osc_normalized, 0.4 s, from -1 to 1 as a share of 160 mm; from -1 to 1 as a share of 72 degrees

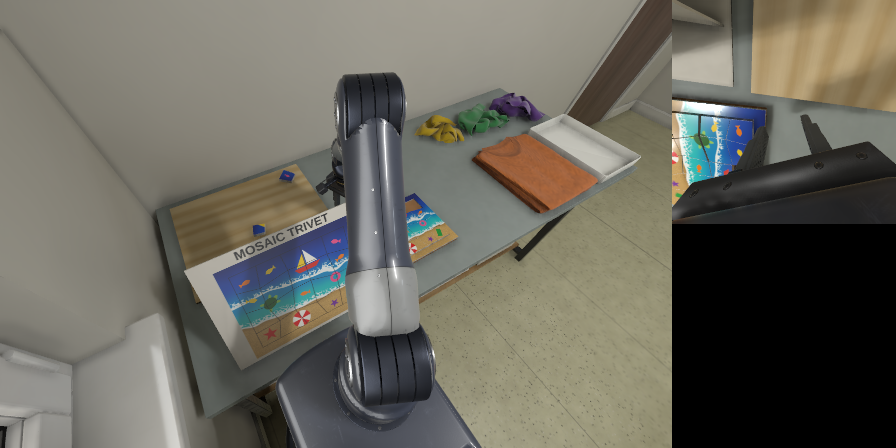R 533 -206 868, 0 -1 -100, 91 42 -1, 49. Base. Head -29 53. Camera 7 117 1590, 53 -29 -80, -48 -88 0

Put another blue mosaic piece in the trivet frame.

[0.306, 0.708, 0.006, 0.000, 0.001, 0.279, 0.11, 0.000, 0.000, 0.000, 0.000, 0.000]
